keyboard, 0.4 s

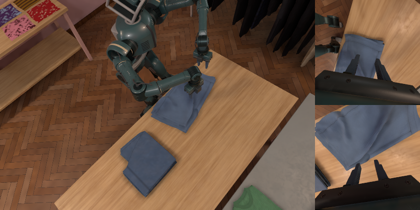R 75 1158 703, 0 100 -1, 76 1 64, 39. L 153 1176 931, 5 100 -5, 85 -7 -53, 45. Base. Camera 2135, -11 87 48, 99 12 0

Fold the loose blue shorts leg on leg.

R> a11 f22 s23 e15
